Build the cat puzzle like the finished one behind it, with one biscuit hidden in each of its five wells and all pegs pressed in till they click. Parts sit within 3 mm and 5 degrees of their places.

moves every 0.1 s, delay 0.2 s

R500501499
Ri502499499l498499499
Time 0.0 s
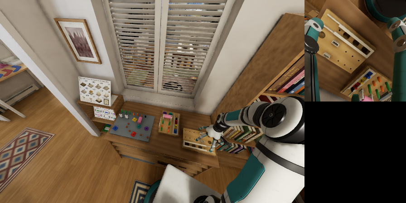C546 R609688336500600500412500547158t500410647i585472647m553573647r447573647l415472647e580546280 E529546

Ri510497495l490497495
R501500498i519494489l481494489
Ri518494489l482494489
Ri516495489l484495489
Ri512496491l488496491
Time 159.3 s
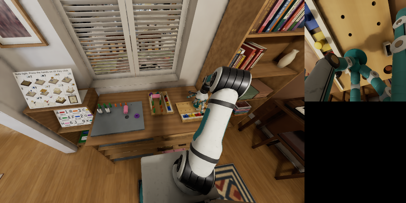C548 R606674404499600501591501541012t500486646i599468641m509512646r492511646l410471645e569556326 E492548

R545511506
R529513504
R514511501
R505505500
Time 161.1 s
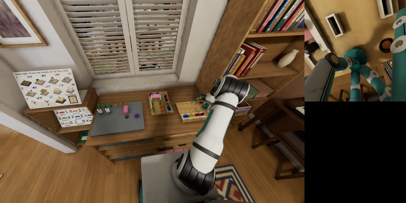C548 R628685408498600500591501540012t500486646i599468641m509512646r492511646l410471645e583572332 E492548

hold
R499502499
hold
Rt500515491i501500500m491488491r507488492
Rt500505498m497496498r503496498
Rt500499500m500501500r500501500
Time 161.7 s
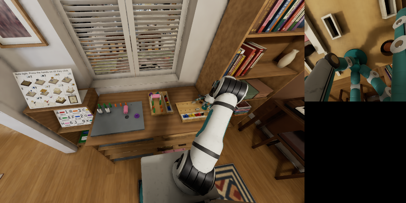C548 R628687409499600501591500540012t500486646i599468641m509512646r492511646l410471645e583574334 E492548

hold
Rt500500499i499500501m500501499r500501499
Rt500499500i500500501m501501500r499501500
Rt500497500m502502500r498502500
Rt500496500m503503500r497503500
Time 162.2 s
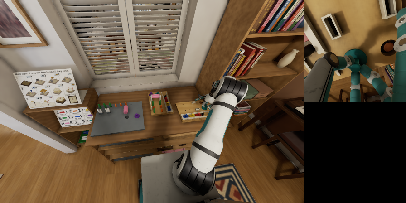C548 R628688409499600501591500540016t500484646i599468640m509513647r491513646l410471645e583574334 E492548

Rr498503500
R500500499i507498495r499502500l490497494
Rt500499500i509497493l485495491
Ri507498495l484495490
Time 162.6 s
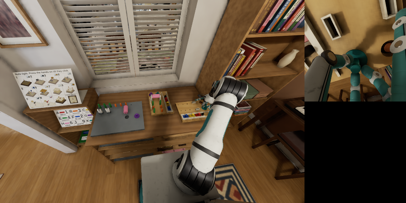C548 R628688409499600501591501540023t500480646i598468641m512516646r489516646l410471645e583574333 E492548

Ri509497493r499500500l487496490
Rl491497493
Ri506498494
R499499499l497499497
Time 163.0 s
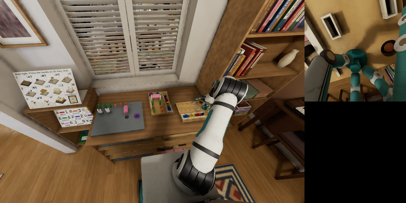C548 R628688409499600501591500540025t500479646i606466635m512517646r488517646l393465635e583574333 E492548

R499492499i504499496
R498484499i502499498l499500499
R489475497
R477472495t500499500m500501500r500501500
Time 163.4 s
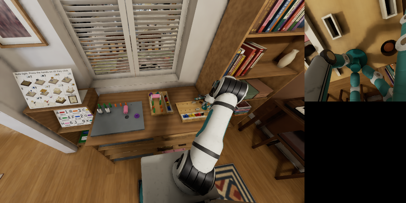C548 R628687408499600501591500540026t500479646i608465633m512517646r488516646l388464630e583573333 E492548

R462475495i504499496
R452483493
R447489492i503499498
R447493492
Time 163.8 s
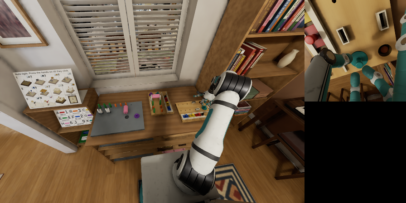C548 R619676407499600501591500540027t500479646i608465633m512517646r488517646l387463629e577564329 E492548

R447494492i504499496
R446494492
R446494492
R447494492499500500500
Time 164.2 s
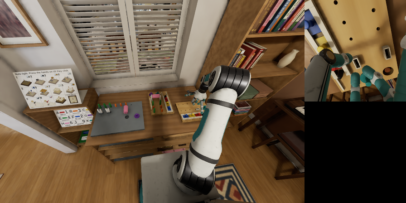C548 R596672404500600501591500540027t500478646i611464631m513517647r488517646l387463629e566554324 E492548

R447494492
R447494492
R447494492
R447494492
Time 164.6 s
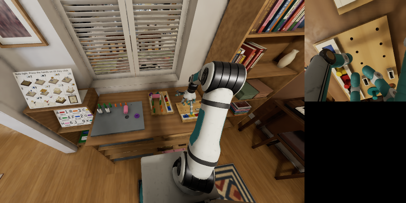C548 R576669401500600500591500540027t500478646i613464629m513517647r488517646l387463629e555548320 E492548

R447495492500500500500
R448494492
R448494492
R447494492
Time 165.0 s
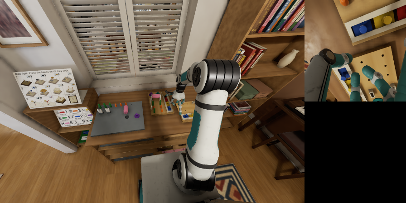C548 R553666397501600500591499540027t500478646i613464629m513517647r488517646l387463629e546544315 E492548

R447495492
R448494492
R448494492
R448495492
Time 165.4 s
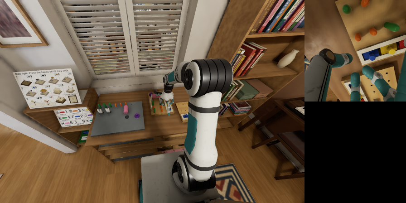C548 R530664394501600500591499540027t500478646i613464629m513517647r488517646l387463629e538542312 E492548

R448497492
R448498492499500500500
R448500492
R448503492
